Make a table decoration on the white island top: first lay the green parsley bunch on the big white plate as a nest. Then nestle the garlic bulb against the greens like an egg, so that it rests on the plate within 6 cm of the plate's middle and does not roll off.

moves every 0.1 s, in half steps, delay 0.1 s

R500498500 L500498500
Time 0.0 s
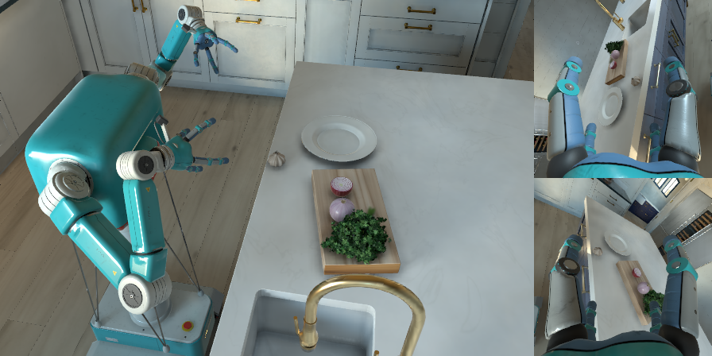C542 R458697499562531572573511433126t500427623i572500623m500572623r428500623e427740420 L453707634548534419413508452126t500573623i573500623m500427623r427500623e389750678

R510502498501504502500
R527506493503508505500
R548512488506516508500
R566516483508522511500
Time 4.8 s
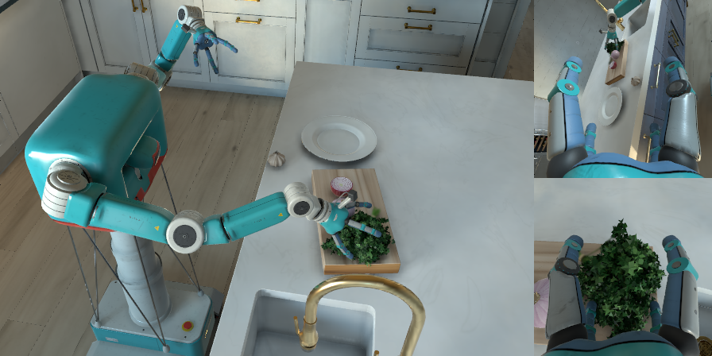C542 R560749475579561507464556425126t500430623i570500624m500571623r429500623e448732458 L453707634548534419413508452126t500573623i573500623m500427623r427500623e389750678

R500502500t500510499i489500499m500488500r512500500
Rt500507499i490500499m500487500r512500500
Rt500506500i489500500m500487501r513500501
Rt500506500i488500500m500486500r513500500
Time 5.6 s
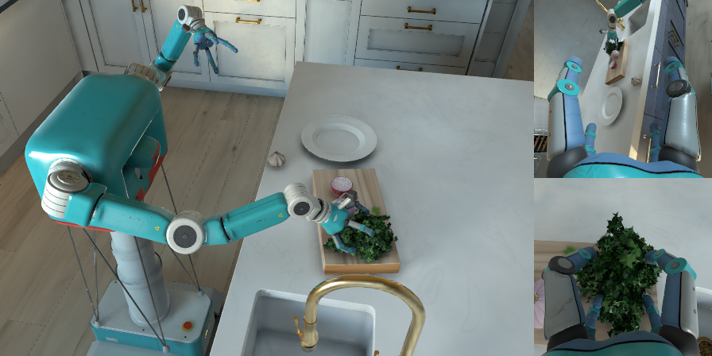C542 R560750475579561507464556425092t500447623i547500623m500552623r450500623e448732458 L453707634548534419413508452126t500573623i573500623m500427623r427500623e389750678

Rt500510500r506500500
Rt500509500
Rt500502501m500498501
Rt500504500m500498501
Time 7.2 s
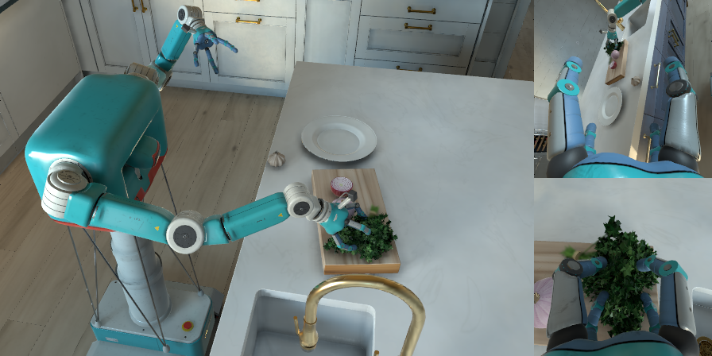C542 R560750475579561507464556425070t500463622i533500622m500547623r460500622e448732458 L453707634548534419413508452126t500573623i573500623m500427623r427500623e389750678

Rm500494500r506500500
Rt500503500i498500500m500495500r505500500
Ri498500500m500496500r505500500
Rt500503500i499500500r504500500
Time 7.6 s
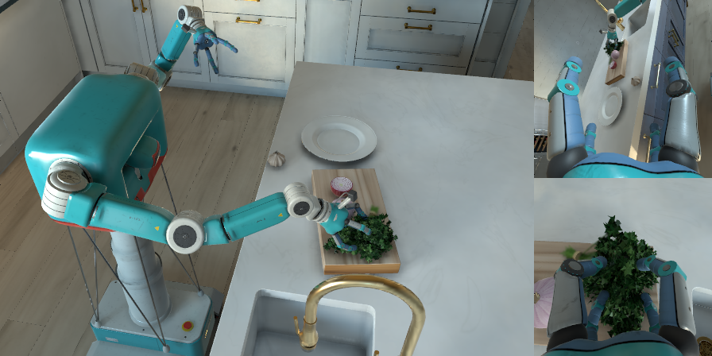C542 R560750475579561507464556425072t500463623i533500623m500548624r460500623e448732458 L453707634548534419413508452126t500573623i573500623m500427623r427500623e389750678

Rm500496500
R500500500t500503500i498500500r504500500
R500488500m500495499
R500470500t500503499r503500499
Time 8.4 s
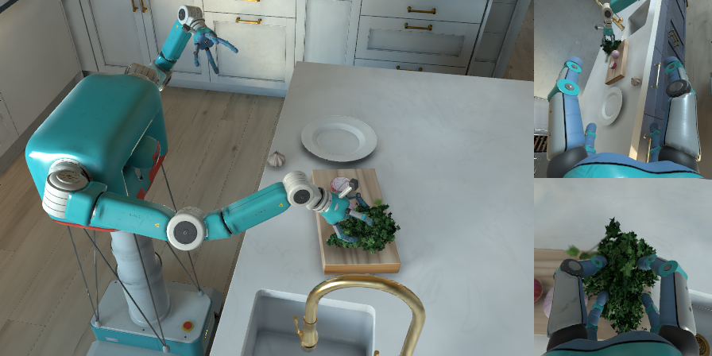C542 R559738475579561507464556425075t500462623i535500623m500550623r459500623e449728457 L454707634548534419413508452126t500573623i573500623m500427623r427500623e389750678

R481430515m500495500
R481448518 L498498501
R486468512
hold
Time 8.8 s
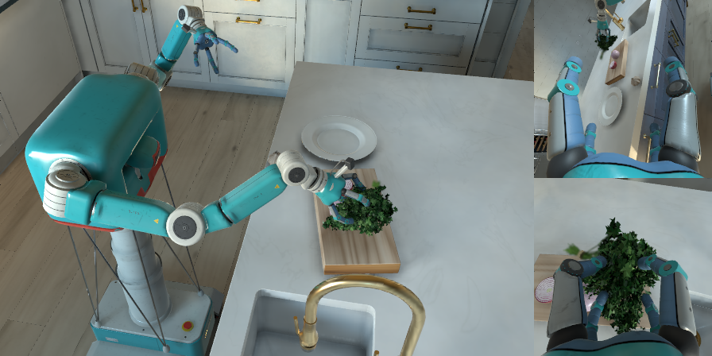C542 R556725479579561507464556425075t500462623i535500623m500550623r459500623e450723456 L453707634548534419413508452126t500573623i573500623m500427623r427500623e389750678

R498496501
hold
hold
hold
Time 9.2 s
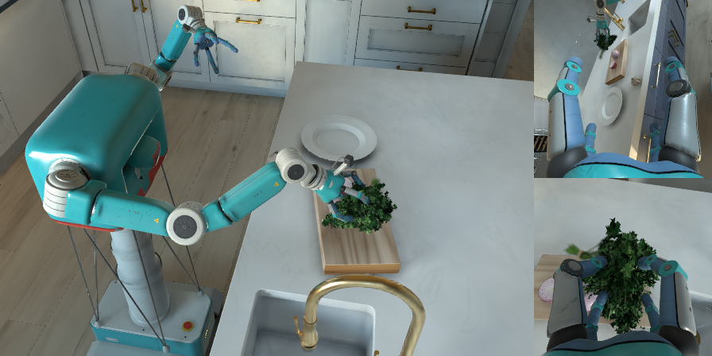C542 R555724479579561507464556425075t500462623i535500623m500550623r459500623e450723457 L453707634548534419413508452126t500573623i573500623m500427623r427500623e389750678

Ri499500500
R489498505
R467500518500496500500
R442500533500494500500
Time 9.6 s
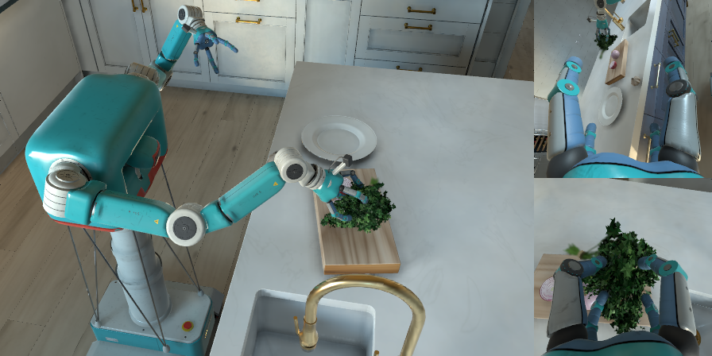C542 R555724479579561507464556425075t500462623i535500623m500550623r459500623e450723456 L454707634548534419413508452126t500573623i573500623m500427623r427500623e389750678

R423500546501490502500
R411500554500488503500e483548483
R408502557500488503500e483544485
R407504555500488503500e484546501
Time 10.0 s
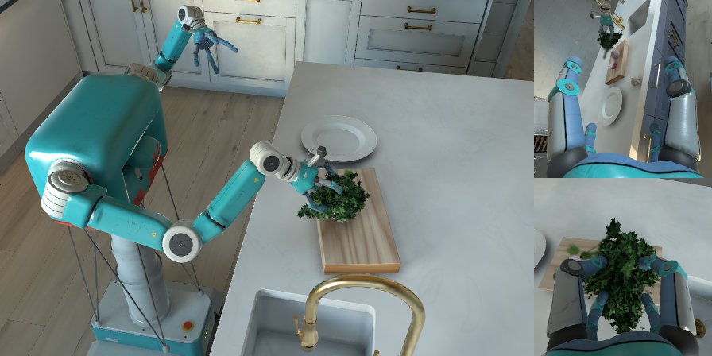C542 R537725490578562513469555423075t500462623i535500623m500550623r459500624e447734453 L453707634548534419413508452126t500573623i573500623m500427623r427500623e389750678

R406504558501488504500e484550523
R408508557501490504500
R411520554500490503500
R419538549500490503500
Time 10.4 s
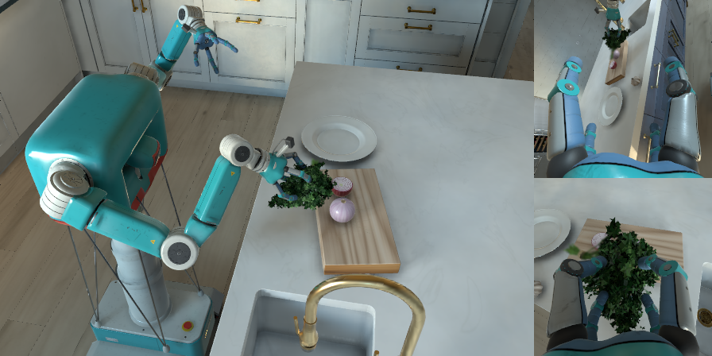C542 R517728502575563519474555420075t500462623i535500623m500550623r459500624e443744455 L453707634548534419413508452126t500573623i573500623m500427623r427500623e389749678

R437564539500492503500
R458584527e452578521
R476594514e439586535
R489588508498498501500e441574531
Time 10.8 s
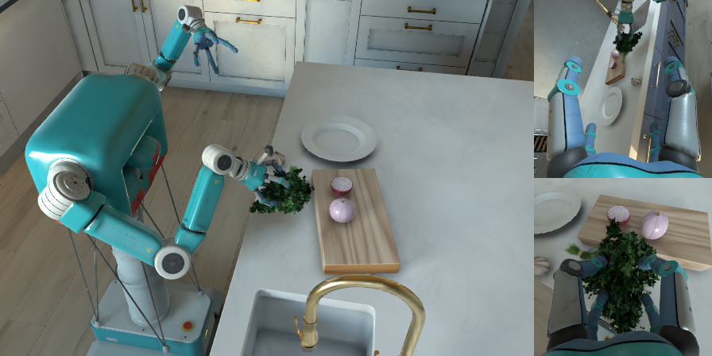C542 R505743510573564523477554419074t500462623i535500623m500550623r459500624e435758458 L453707634548534419413508452126t500573623i573500623m500427623r427500623e389750678

R493570505e451554524
R496552501e460540520
R497538500
R500528500
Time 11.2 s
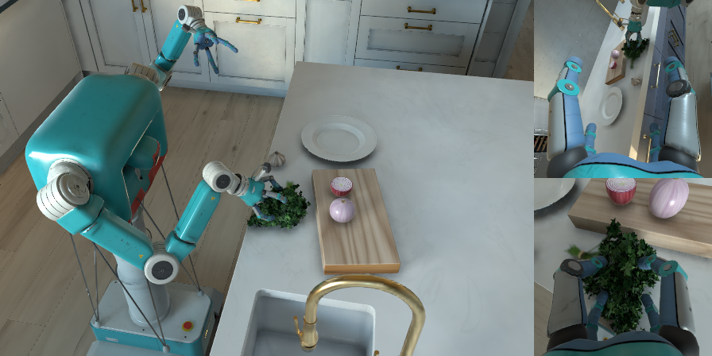C542 R504758511573565523478554419074t500462623i535500623m500550623r459500624e424771464 L453707634548534419413508452126t500573623i573500623m500427623r427500623e389750678

R500514500
hold
hold
hold
R500498500500500500500
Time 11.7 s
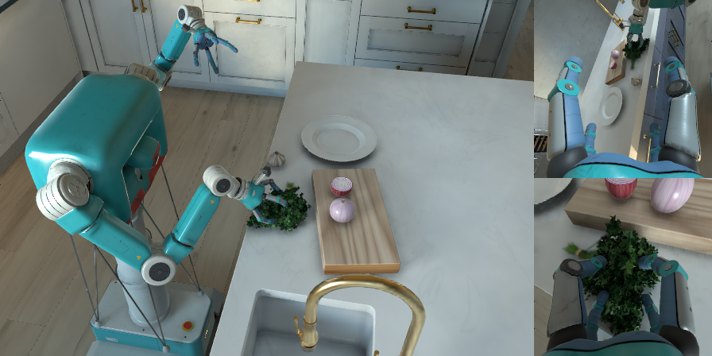C542 R504760511573564523478554419075t500462623i536500623m500550623r460500623e422773465 L453707634548534419413508452126t500573623i573500623m500427623r427500623e389750678

hold
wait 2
Rt500502500i498500500m500496500r502500500
Rt500492503i508500503m500503502r493500502
Rt500476502i525500502m500515501r478500502
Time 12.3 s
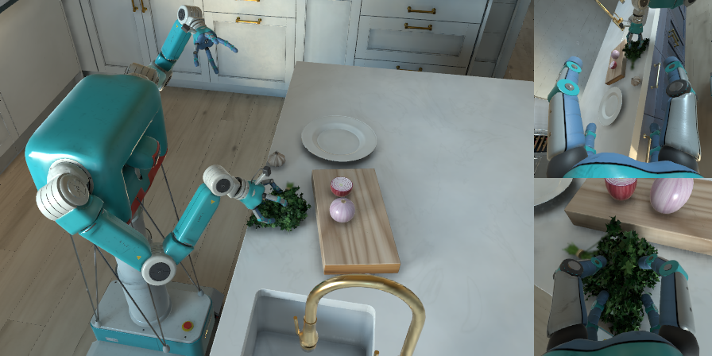C542 R504760511573564523478554419075t500462623i536500623m500550623r460500623e422773465 L453707634548534419413508452126t500573623i573500623m500427623r427500623e389750678

Rt500471500i534500499m500521500r470500500
Rt500477498i530500497m500519498r471500497
Rt500485497i517500497m500515497r477500494
Rm500510497r484500494
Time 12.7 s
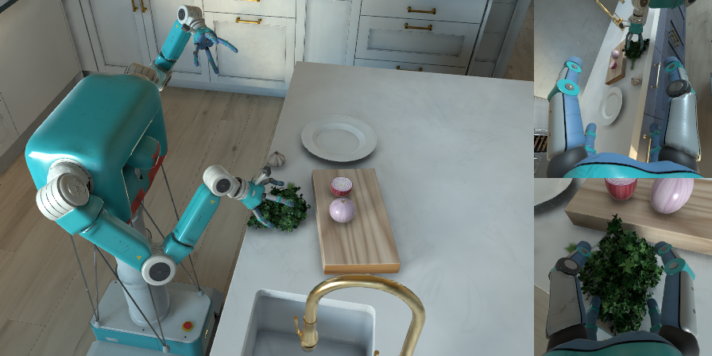C542 R504760511573564523478554419115t500437625i561500626m500566624r439500626e422773465 L453707634548534419413508452126t500573623i573500623m500427623r427500623e389750678

Rr488500494
Rr491500496
Rm500501499r494500497
Rr496500498
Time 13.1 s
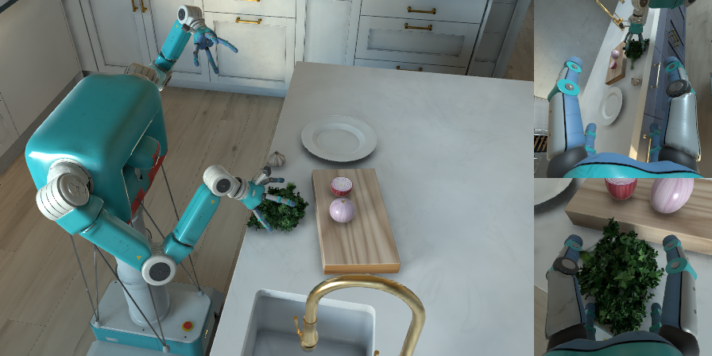C542 R504760511573564523478554419126t500427623i572500624m500577622r423500621e422773465 L453707634548534419413508452126t500573623i573500623m500427623r427500623e389750678

Rm500499500r498500499
Rr499500499
Rm500499500r499500499
Rm500499500r500500499
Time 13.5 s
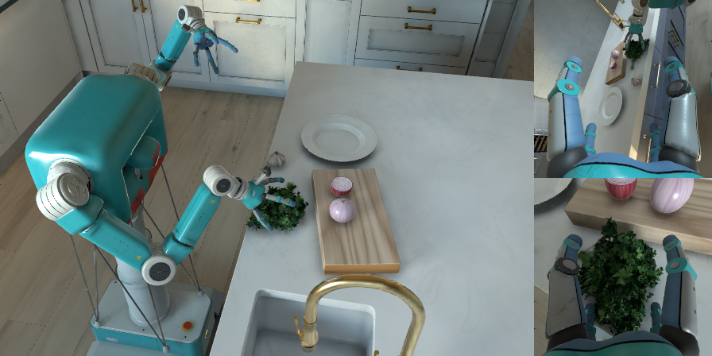C542 R504760511573564523478554419126t500427623i572500624m500575622r423500622e422773465 L453707634548534419413508452126t500573623i573500623m500427623r427500623e389750678

Rm500499500r499500499
Rr499500499
hold
Rr499500499
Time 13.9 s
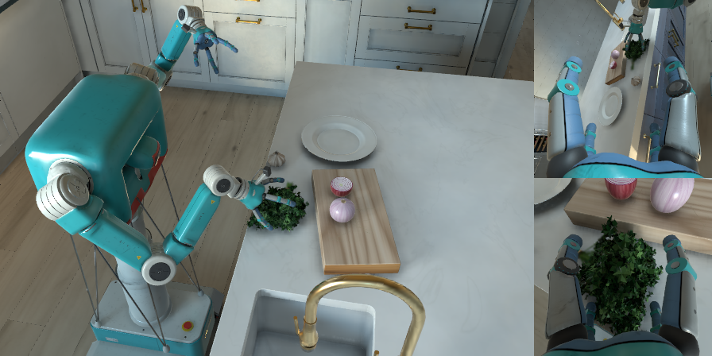C542 R504760511573564523478554419126t500427623i572500624m500573623r426500622e422773465 L453707634548534419413508452126t500573623i573500623m500427623r427500623e389750678

Rr498500500
Rr498500500
Le509508496
Le530518491
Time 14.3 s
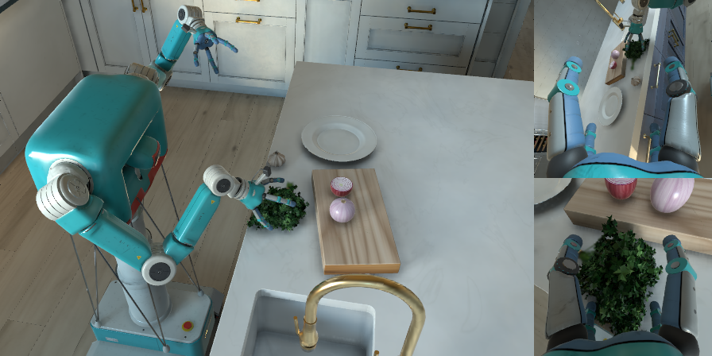C542 R504760511573564523478554419126t500427623i572500624m500573623r426500623e422773465 L453707634548534419413508452126t500573623i573500623m500427623r427500623e389750678

Rm500500501r499500499 Le544526486
Le550526485
Le550522485
R494494499 L502498496e546516485
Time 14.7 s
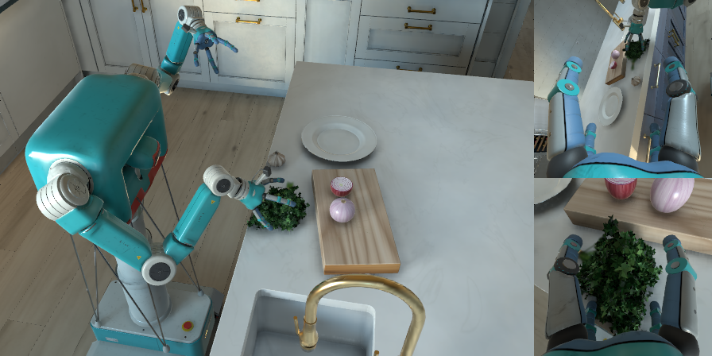C542 R504760511573565523478554419126t500427623i572500624m500573623r428500623e422773465 L453707634548534419413508452126t500573623i573500623m500427623r427500623e398754675

R486478498r497500499 L515500490499494506500e526506492
R478464493m500501499 L530504484496490512500
R469450490 L544506476494484519500
R465438488m500500499 L555508471493480522500
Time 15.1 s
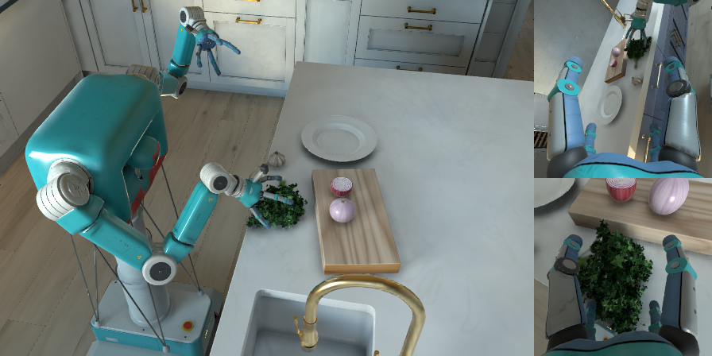C542 R501756510573564523478554419126t500427623i572500624m500573624r427500623e423772465 L457708632550536421414504448126t500573623i573500623m500427623r427500623e404756674

R459426487r501500500 L563510468493478525500
R456422479e530472498 L566512466494476526500
R455426460e530472487 L568510465494476526500
R459436434500502500500e523474470 L567510463493476525500
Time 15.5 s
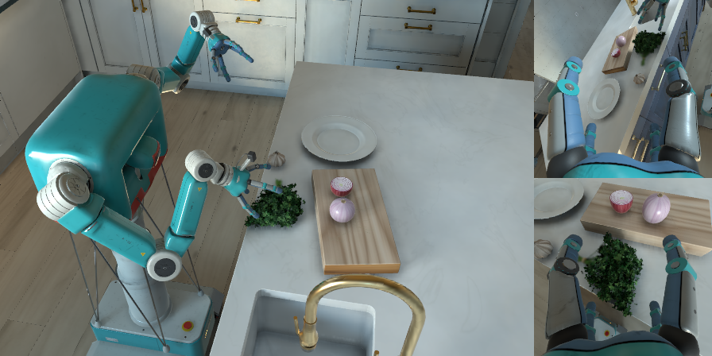C542 R493742507573564523478554419126t500427623i572500624m500572623r427500623e428768465 L471711625555541427425486436126t500573623i573500623m500427623r427500623e407750676

R466452416e513470425 L567510463491476526500
R471464406501504502500e503466388 L565510464491476526500
R475470401e489468390 L565510460493476525500
R476472402500502500500e478476406 L564512455493476525500e552446501
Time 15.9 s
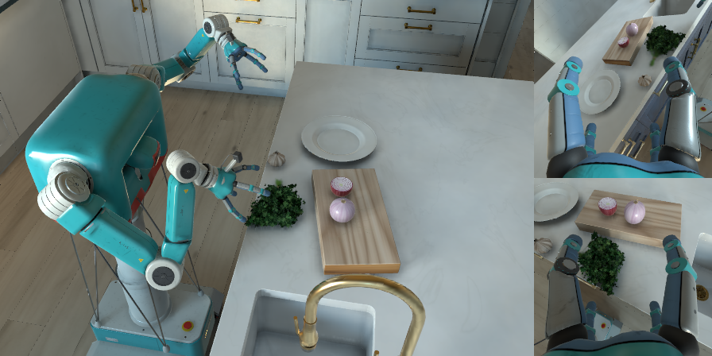C542 R485731490573564522476554419126t500427623i572500624m500572623r427500623e431761450 L486714618558549435442469425126t500573623i573500623m500427623r427500623e413740680

R476474402500502500500e472482417 L563512451494476526500e558444496
R477476404500504500500e466482424 L561512441494476526500e562436491
R478476413e460478421 L557514431493474525500e571436482
R480480426500502500500e455474422 L548516422494476523500e582454467
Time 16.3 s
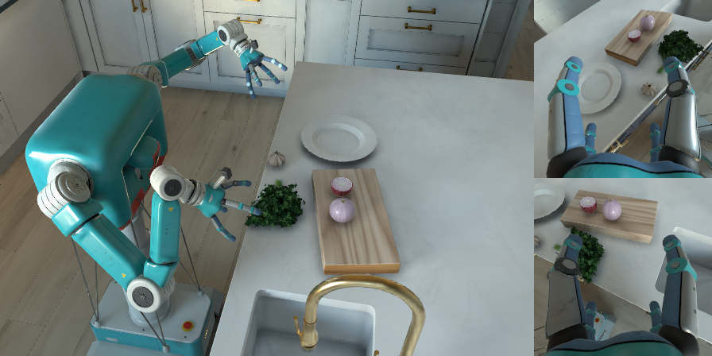C542 R480726468574564520475554420126t500427623i572500624m500573623r427500623e425757431 L500717606558557443463456418126t500573623i573500623m500427623r427500623e426726679

R486484444500502500500e460474435 L540518411496478522500e597478450
R492488464e468480454 L529518402497480519500e602498434
R496494483e482492478 L517518398499484516500
Re494500495 L506518396502486513500
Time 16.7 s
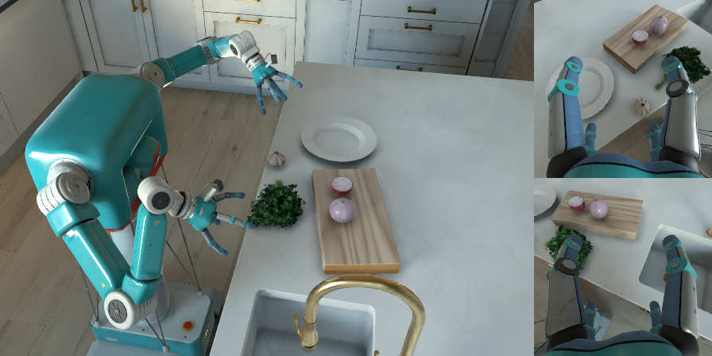C542 R477723456574565519473554420126t500427623i572500624m500573623r427500623e416751417 L509721591558565450483449416126t500573623i573500623m500427623r427500623e446720669

L496518396504488509500
L488516396502492506500e567496414
L484516397503494505500e558494418
R498496501 L484514399503492505500
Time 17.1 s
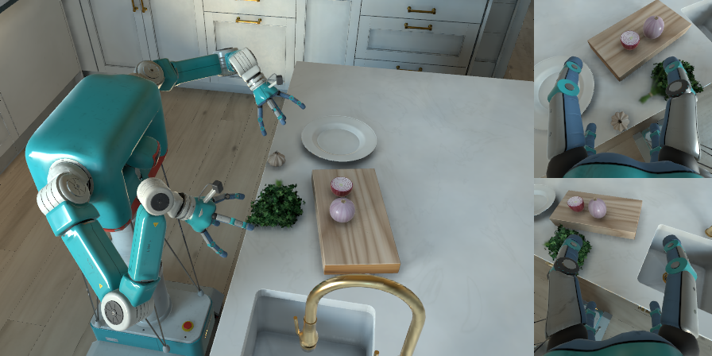C542 R477723455574565519473554420126t500427623i572500624m500573623r427500623e416751416 L509726565556571457497450414126t500573623i573500623m500427623r427500623e463721651

L482514398503492505500
L482516398503494505500
L484516399503494505500
L485514401503492505500
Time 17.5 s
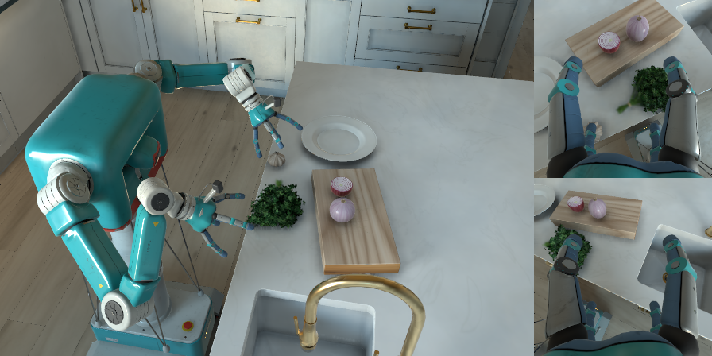C542 R477723455574565519473554420126t500427623i572500624m500573623r427500623e416751417 L506730543556574462504452412126t500573623i573500623m500427623r427500623e473720629

L485512405503494505500
L485512415502494503500
L487510436502496503500
L492506457501498502500
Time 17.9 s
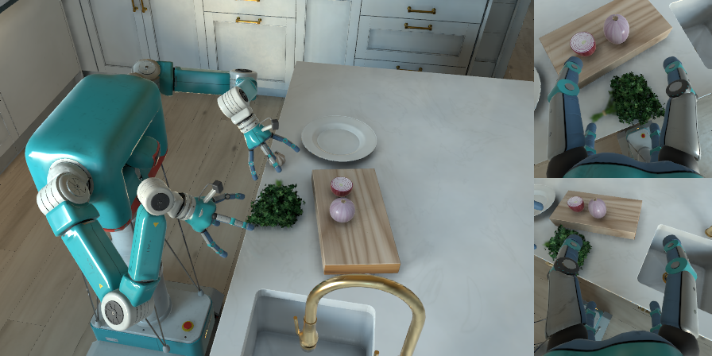C542 R477723455574565519473554420126t500427623i572500624m500573623r427500623e416751417 L503734525554577467510455411126t500573623i573500623m500427623r427500623e477718608

L495500479
hold
hold
hold
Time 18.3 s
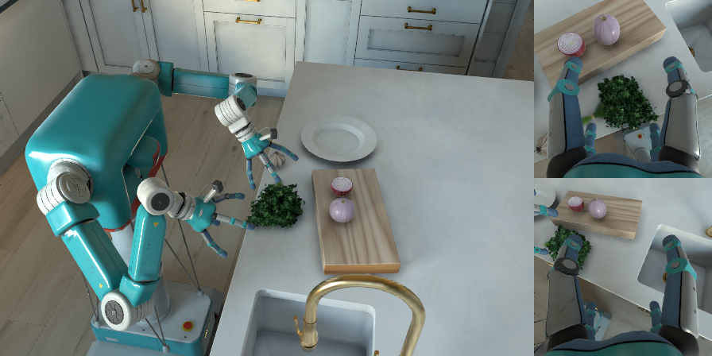C542 R477723455574565519474554420126t500427623i572500624m500573623r427500623e416751417 L502735517554578468511456411126t500573623i573500623m500427623r427500623e477718602

hold
hold
L497496502
L497494502
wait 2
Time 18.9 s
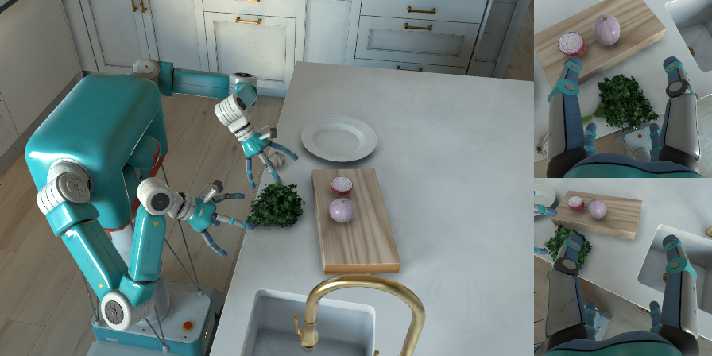C542 R477723455574565519474554420126t500427623i572500624m500573623r427500623e416751417 L502735517554578468511455411126t500573623i573500623m500427623r427500623e477718602

L496514501500494500500
L493534500500488500500
L488556501500482500500
L490568502501478502500
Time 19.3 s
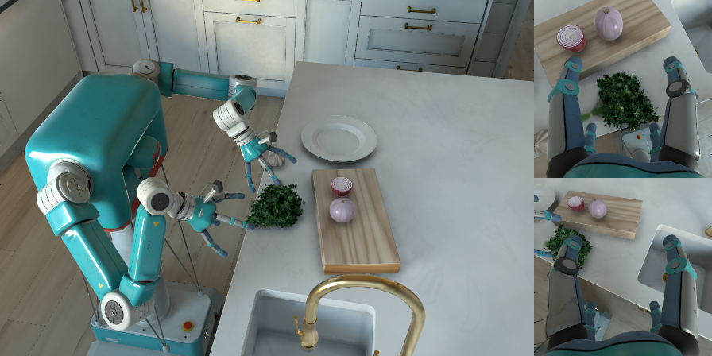C542 R477723455574565519474554420126t500427623i572500624m500573623r427500623e416751417 L501740517556578471517455412126t500573623i573500623m500427623r427500623e477720601

L497570500501482502500
L507564495500488500500
L511552495
L514538495
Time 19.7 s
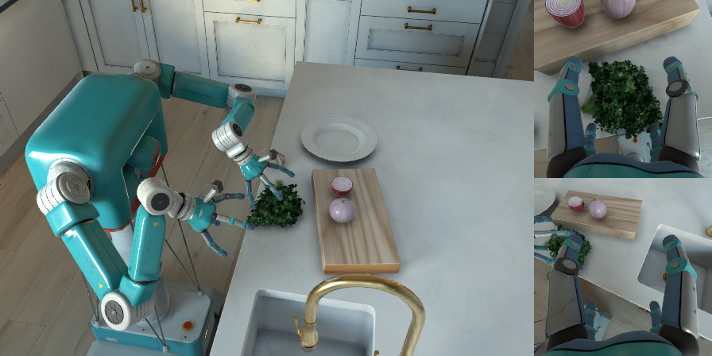C542 R477723455574565519473554420126t500427623i572500624m500573623r427500623e416751417 L501755517558578478527456414126t500573623i573500623m500427623r427500623e475727599

L512530496
L509524496
L506516498
hold
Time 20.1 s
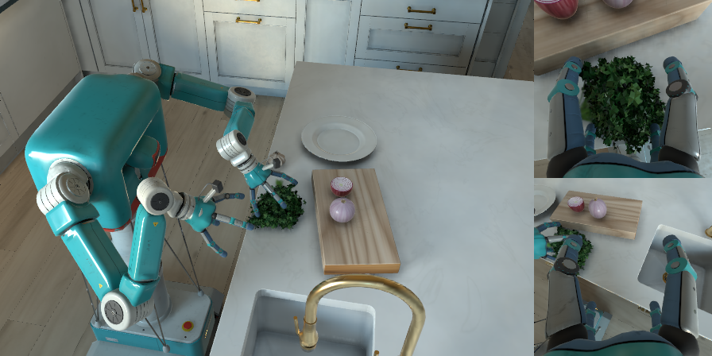C542 R477723455574565519474554420126t500427623i572500624m500573623r427500623e416751417 L504761516558578478528456415126t500573623i573500623m500426623r427500623e474731599

hold
Lt500496500i496500500m500506500r505500500
Lt500488500i488500500m500513500r513500500
Lt500488500i488500500m500513500
Lt500490500i488500500m500513500r513500500
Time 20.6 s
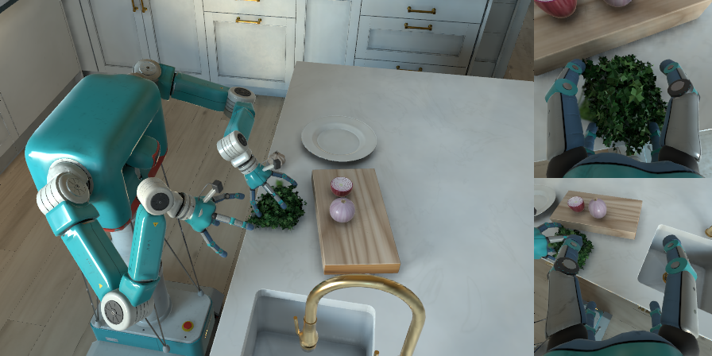C542 R477723455574565519474554420126t500427623i572500624m500573623r427500623e416751417 L504761516558579478528456415119t500565624i567500623m500433623r433500623e474731599

Lt500493500i488500500m500514501r513500501
Lt500495500i488500500m500514501r514500501
Lt500496500i488500500m500514501r514500501
Lt500495499i487500500m500513500r513500500
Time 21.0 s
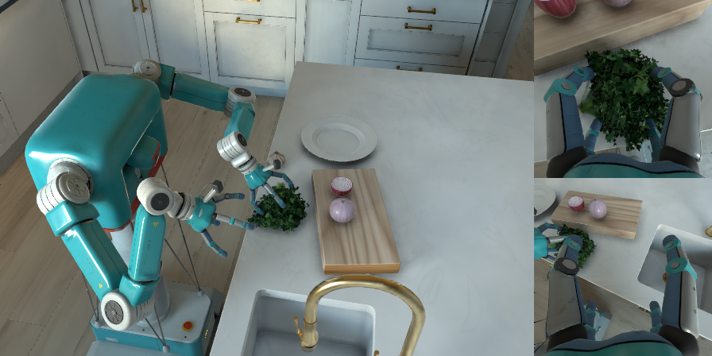C542 R477723455574565519474554420126t500427623i572500624m500573623r427500623e416751417 L504762516558579478528456415098t500556624i555500623m500445623r443500623e474731599

Lt500493499i488500500m500512500r513500500
Lt500492500i494500500r508500501
Lt500491500i495500500m500505500r500500501
Lt500491500i495500500m500500501
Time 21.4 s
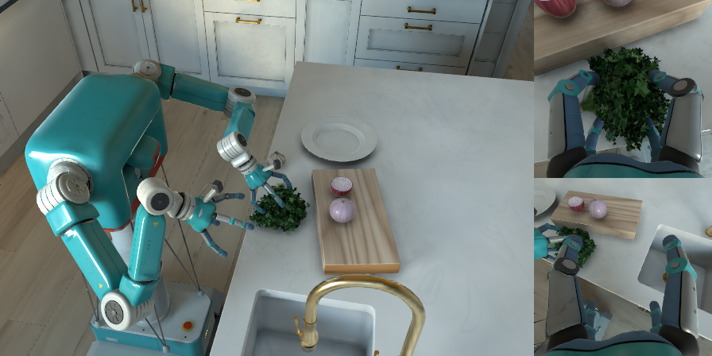C542 R477723455574565519474554420126t500427623i572500624m500573623r427500623e416751417 L504762516558578478528456415087t500551623i549500623m500451623r447500623e474731599

Lt500491500
Lt500497500r501500500
Lt500498500m500499500r501500500
Lt500496500i495500500r501500500
Lt500496500m500499499r501500500
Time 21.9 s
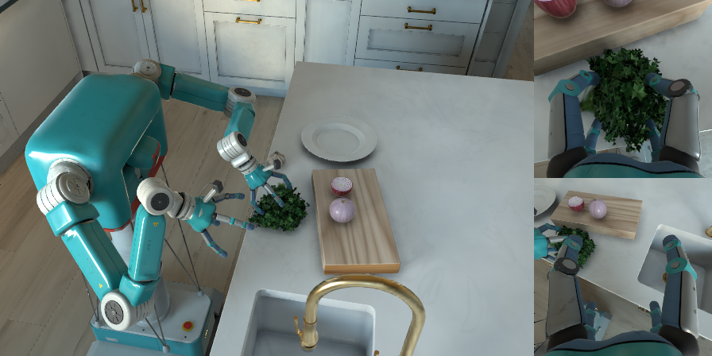C542 R477723455574565519474554420126t500427623i572500624m500573623r427500623e416751417 L504762516558578478528456415088t500547623i548500623m500446623r442500623e474731599

Li499500500
Lt500496500m500501500
Lt500498500i496500500m500504501r506500501
Lt500495499i490500499m500511501r512500501
Lt500491499i484500499m500517501r518500502
Lt500490499i484500499m500517500r518500501
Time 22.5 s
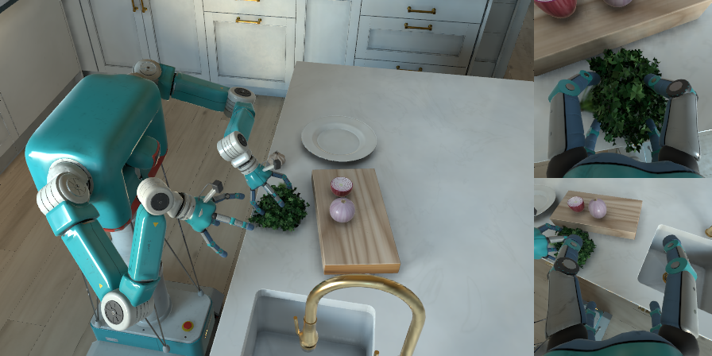C542 R477723455574565519474554420126t500427623i572500624m500573623r427500623e416751417 L504762516558578478527456415085t500544623i547500623m500446623r444500623e474731599

Lt500490499i485500498m500515499r516500500
Lt500490499i486500498m500514499r515500499
Lt500489498i486500497m500514498r515500498
Lt500489498i486500497m500514498r515500498
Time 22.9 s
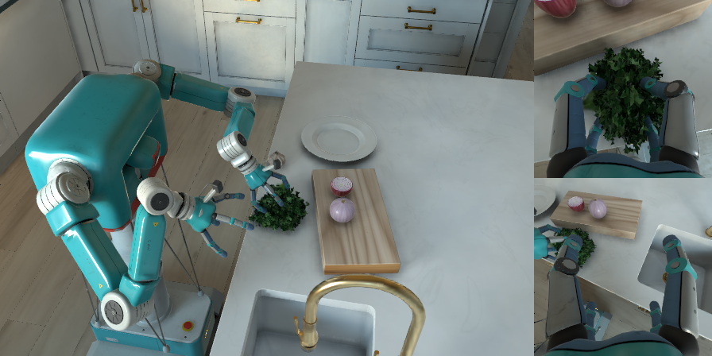C542 R477723455574565519474554420126t500427623i572500624m500573623r427500623e416751417 L504762516558578478528456415071t500539623i538500623m500454623r452500623e474731599

Li489500498m500512499r512500499
Lt500493499i492500499m500508500r507500500
Lt500494500i494500500m500506500r505500500
Lt500496500i495500500m500505500r503500500
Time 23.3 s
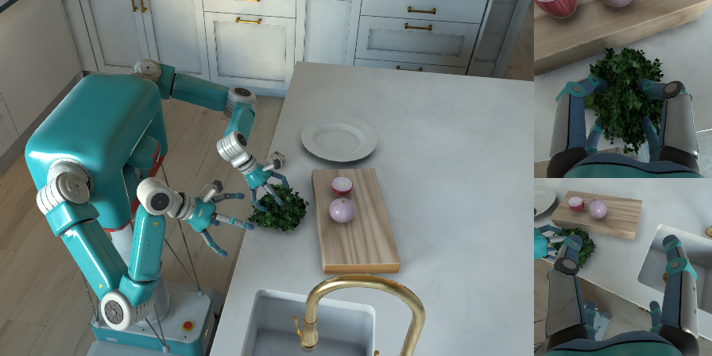C542 R477723455574565519474554420126t500427623i572500624m500573623r427500623e416751417 L504761516558578478528456415067t500536623i537500623m500456623r456500623e474731599

Li495500500m500504500r502500501
Lt500497499i496500499m500503500r501500500
L498488501
L498472501m500504500
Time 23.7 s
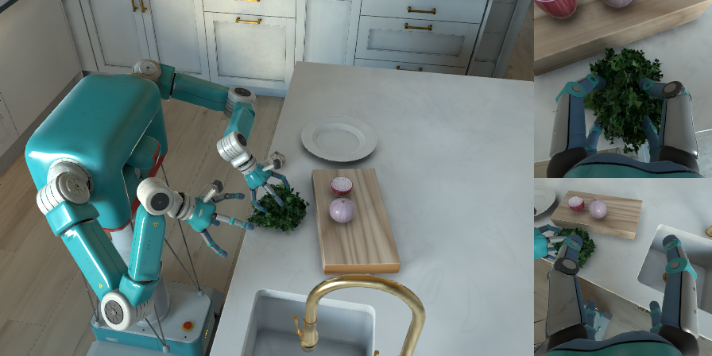C542 R477723455574565519474554420126t500427623i572500624m500573623r427500623e416751417 L504761516558578478528456415071t500538623i540500624m500453623r453500623e474731599

L497452502i495500499r503500500e504482492
L494432502t500497500m500504500
L495422506i496500500r503500500
L500418514
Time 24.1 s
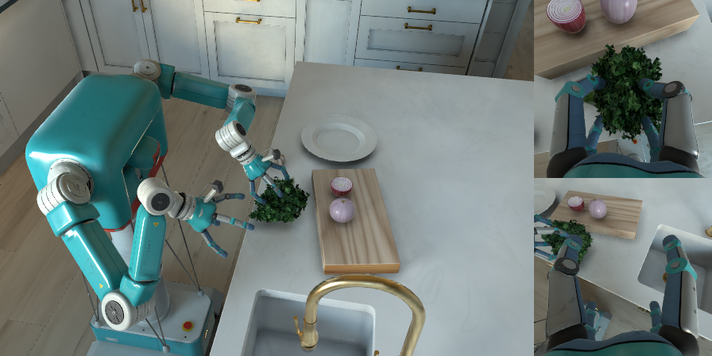C542 R477723455574565519474554420126t500427623i572500624m500573623r427500623e416751417 L504750516558578478527456414070t500537623i539500623m500454623r452500623e475727598

L502430520
L503448522
L503468518
hold
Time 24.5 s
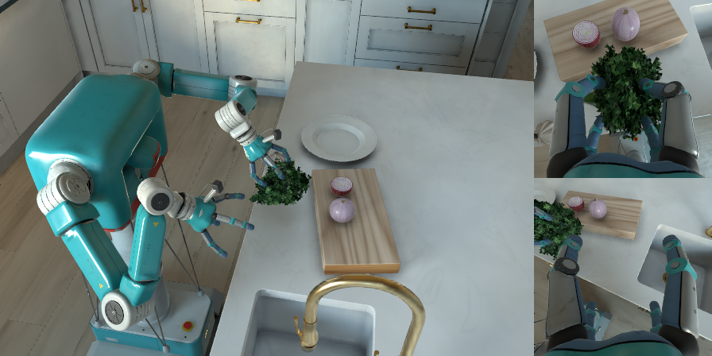C542 R477723455574565519474554420126t500427623i572500624m500573623r427500623e416751417 L505738521558578478527456415070t500537624i539500624m500454623r452500623e477719600

hold
hold
hold
L498496501
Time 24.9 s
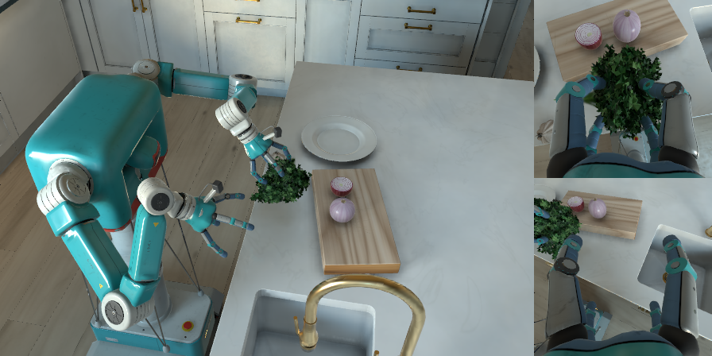C542 R477723455574565519473554420126t500427623i572500624m500573623r427500623e416751417 L505737521558578478527456414070t500537624i539500624m500454623r452500623e477718601

hold
hold
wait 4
L516498523500494500500
L536498545499490498500
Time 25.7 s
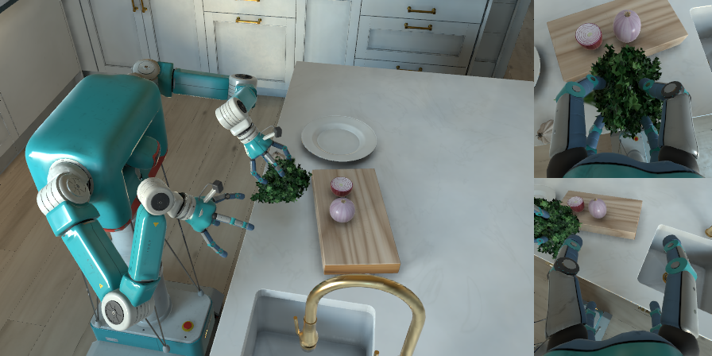C542 R477723455574565519474554420126t500427623i572500624m500573623r427500623e416751417 L505737521558578479528456415070t500537624i539500624m500454623r452500623e477718601

L551498567499486498500
L558498577500484500500
L563496580500484500500
L564496582500482497500
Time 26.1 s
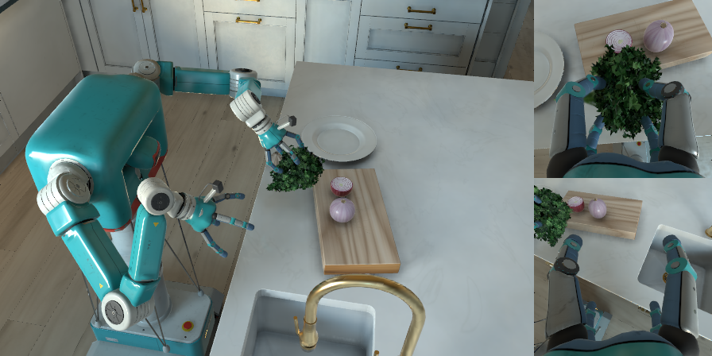C542 R477723455574565519474554420126t500427623i572500624m500573623r427500623e416751417 L517737536561578485537456418070t500537624i539500624m500454623r452500623e477719611

L564496582500482497500e493506546
L564498582500482497500
L564498582499482498500
L564496582499482498500
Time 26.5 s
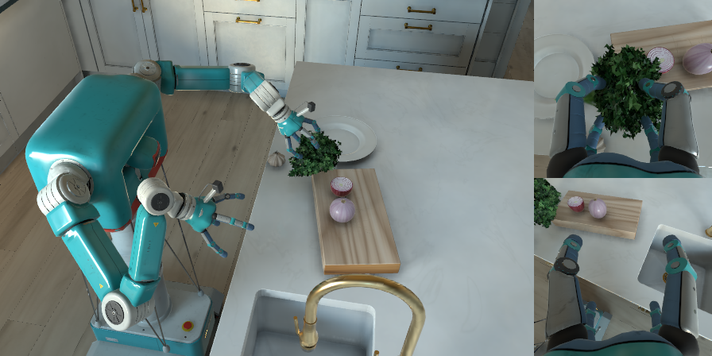C542 R477723455574565519474554420126t500427623i572500624m500573623r427500623e416751417 L532738554563577493547455424070t500537624i539500624m500454623r452500623e476719621

L564496582500482497500
L564496582500484497500
L564498582499484498500
L564502582499482498500
